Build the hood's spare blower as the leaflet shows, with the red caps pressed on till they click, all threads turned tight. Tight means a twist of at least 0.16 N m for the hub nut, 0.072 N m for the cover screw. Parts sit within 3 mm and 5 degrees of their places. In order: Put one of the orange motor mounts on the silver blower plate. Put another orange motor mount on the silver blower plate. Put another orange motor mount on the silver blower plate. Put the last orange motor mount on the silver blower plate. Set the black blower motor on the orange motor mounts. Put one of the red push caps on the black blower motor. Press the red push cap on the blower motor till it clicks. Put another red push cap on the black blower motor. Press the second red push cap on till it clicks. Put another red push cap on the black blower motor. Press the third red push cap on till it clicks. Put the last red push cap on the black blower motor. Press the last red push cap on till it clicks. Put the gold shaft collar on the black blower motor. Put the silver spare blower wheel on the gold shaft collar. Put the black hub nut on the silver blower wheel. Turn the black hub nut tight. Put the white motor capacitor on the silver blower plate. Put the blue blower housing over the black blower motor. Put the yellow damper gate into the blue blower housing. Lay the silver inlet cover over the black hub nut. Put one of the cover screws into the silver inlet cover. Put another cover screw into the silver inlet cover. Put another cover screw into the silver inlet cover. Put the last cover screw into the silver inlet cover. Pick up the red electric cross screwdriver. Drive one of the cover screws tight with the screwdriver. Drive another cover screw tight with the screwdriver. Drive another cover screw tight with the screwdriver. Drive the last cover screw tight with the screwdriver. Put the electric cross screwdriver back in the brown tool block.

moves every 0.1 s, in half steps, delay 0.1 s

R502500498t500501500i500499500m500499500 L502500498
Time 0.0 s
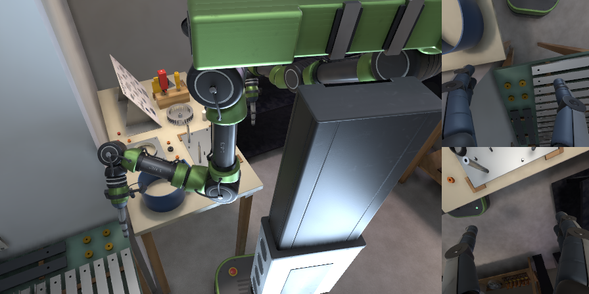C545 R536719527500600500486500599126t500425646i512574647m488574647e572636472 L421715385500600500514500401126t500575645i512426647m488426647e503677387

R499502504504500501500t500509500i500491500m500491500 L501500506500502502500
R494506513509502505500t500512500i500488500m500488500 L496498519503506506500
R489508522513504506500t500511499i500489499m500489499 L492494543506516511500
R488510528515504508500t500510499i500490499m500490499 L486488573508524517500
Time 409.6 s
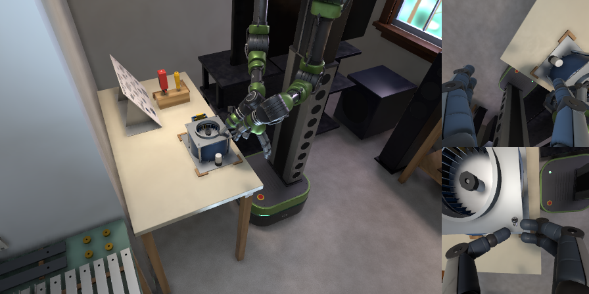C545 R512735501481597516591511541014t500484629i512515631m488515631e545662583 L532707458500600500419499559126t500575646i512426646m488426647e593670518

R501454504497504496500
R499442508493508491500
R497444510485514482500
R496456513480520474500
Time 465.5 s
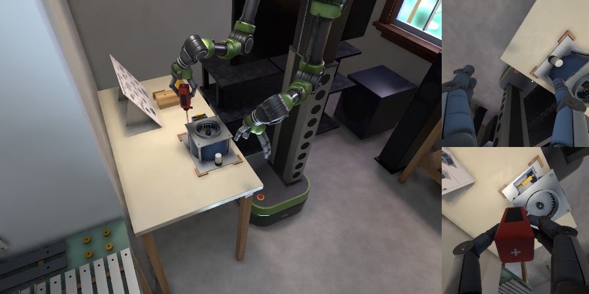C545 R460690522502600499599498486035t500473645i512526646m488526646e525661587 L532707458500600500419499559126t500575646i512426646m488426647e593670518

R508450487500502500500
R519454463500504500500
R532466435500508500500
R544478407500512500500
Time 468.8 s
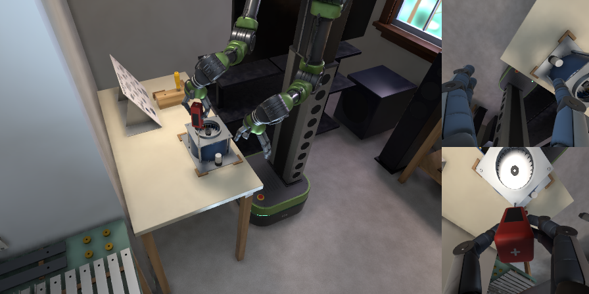C545 R476689487500600500596500472035t500473645i512526646m488526646e526647562 L532707458500600500419499559126t500575646i512426646m488426647e593670518

R501516504
R503518504
hold
hold
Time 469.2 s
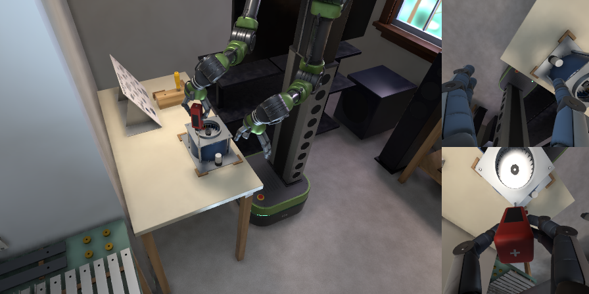C545 R476690487500600499596500472035t500473645i512525646m488526646e525647562 L532707458499600500419499559126t500575646i512426646m488426647e593669518

R501518504
hold
hold
hold
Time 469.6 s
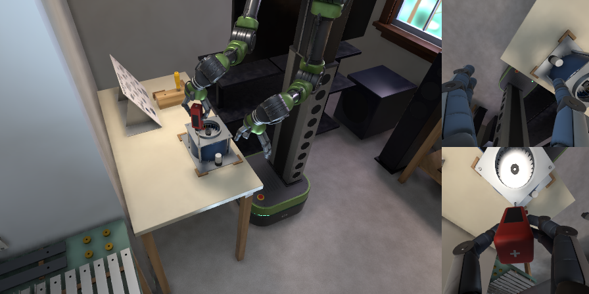C545 R476691487499600499596500472035t500473645i512525646m488526646e525646562 L532707458499600500419499559126t500575646i512426646m488426647e593669518

R503518508
hold
hold
hold
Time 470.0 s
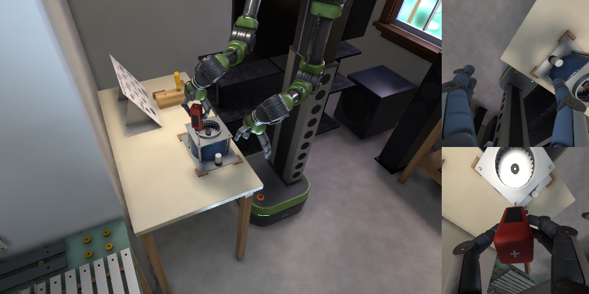C545 R476691487499600499596500472035t500473645i512525646m488525646e525646562 L532707458499600500419499559126t500575646i512426646m488426647e593670518

R503518506
hold
hold
hold
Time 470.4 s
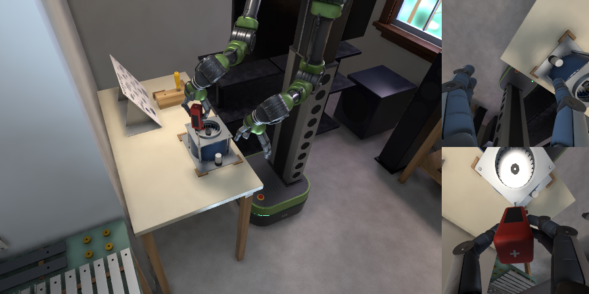C545 R476691487499600499596500472035t500473645i512525646m488525645e525646562 L532707458499600500419499559126t500575646i512426646m488426647e593670518

R503518506
hold
hold
hold
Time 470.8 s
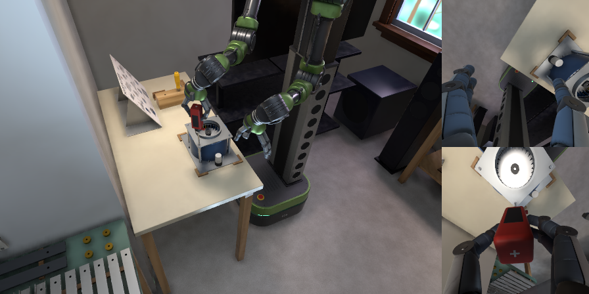C545 R476691487499600499596500472035t500473645i512525646m488525645e525646562 L532707458499600500419499559126t500575646i512426646m488426647e593670518

R503518506
hold
hold
R503518508
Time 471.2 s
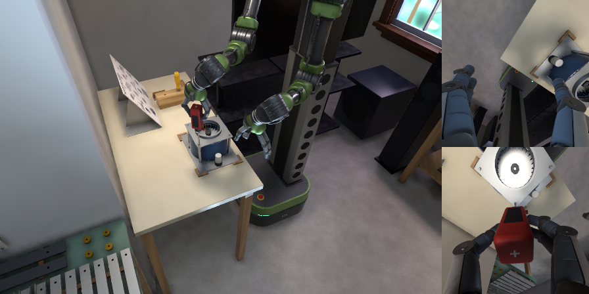C545 R476691487499600499596500472035t500473645i512525646m488525645e525646562 L532707458499600500419499559126t500575646i512426646m488426647e593670518

hold
hold
R503518506
hold
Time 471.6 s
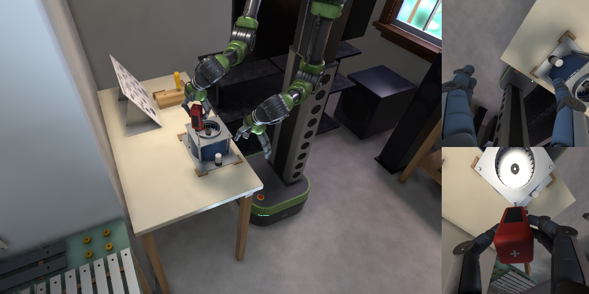C545 R476691487499600499596500472035t500473645i512525646m488526645e525647562 L532707458499600500419499559126t500575646i512426646m488426647e593670518

hold
hold
hold
hold
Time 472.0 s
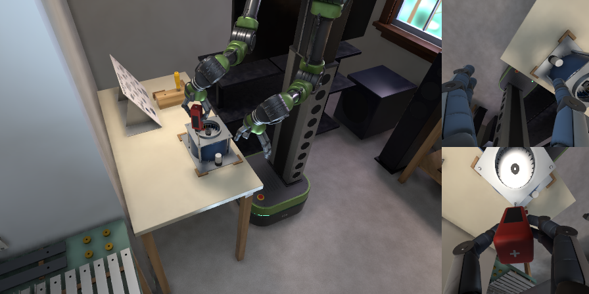C545 R476692487499600499596500472035t500473645i512525646m488526645e525647562 L532707458499600500419499559126t500575646i512426646m488426647e593670518

hold
hold
hold
hold
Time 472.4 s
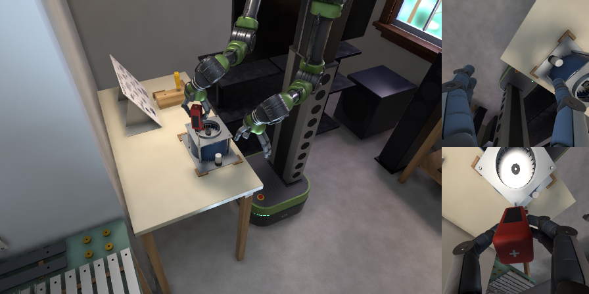C545 R476692487499600499596500473035t500473645i512525645m488526645e525647562 L532707458499600500419499559126t500575646i512426646m488426647e593670518

hold
hold
hold
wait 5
R503514506500494498500
